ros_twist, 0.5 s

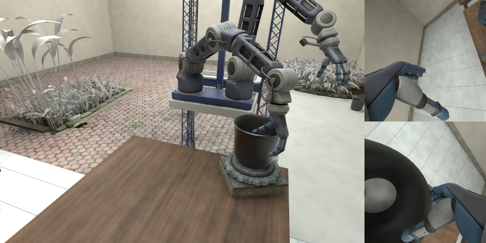R 657 303 227, -3 -53 -85, 33 79 -51, 80, tips 12 -10 103, 17 85 105, 0 80 106, -10 78 104. L 388 487 400, 0 0 -100, -79 -61 0, 81, tips 13 10 103, 18 -89 104, 3 -89 105, -11 -90 102. Camera 1403 287 639, -84 -33 -44, -37 93 1

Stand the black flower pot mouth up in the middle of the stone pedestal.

right_twist: {linear: {x: -0.042, y: -0.040, z: 0.163}, angular: {x: 0.00, y: 0.00, z: 0.00}}
right_gripper: {position: 0.081}
right_thumb: {thumb_x: 0.001, thumb_y: 0.005, thumb_z: 0.000}
right_index: {index_x: 0.002, index_y: -0.001, index_z: -0.001}
right_middle: {middle_x: 0.004, middle_y: 0.014, middle_z: -0.003}
right_ring: {ring_x: 0.000, ring_y: 0.015, ring_z: -0.001}
left_twist: {linear: {x: 0.000, y: 0.000, z: 0.000}, angular: {x: 0.00, y: 0.00, z: 0.00}}
left_gripper: {position: 0.081}
left_thumb: {thumb_x: 0.000, thumb_y: 0.000, thumb_z: 0.000}
left_index: {index_x: 0.000, index_y: 0.000, index_z: 0.000}
left_middle: {middle_x: 0.000, middle_y: 0.000, middle_z: 0.000}
left_ring: {ring_x: 0.000, ring_y: 0.000, ring_z: 0.000}
